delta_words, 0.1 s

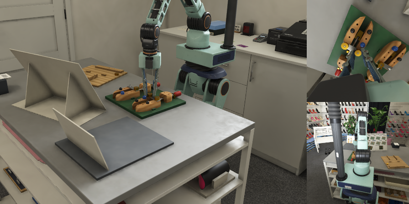R -11 566 1412, 0 100 0, -100 0 9, 25. Base. Camera 638, 0 40 92, 100 -1 0

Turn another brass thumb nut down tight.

R right 0 tipaway 0 close 14 B500500500
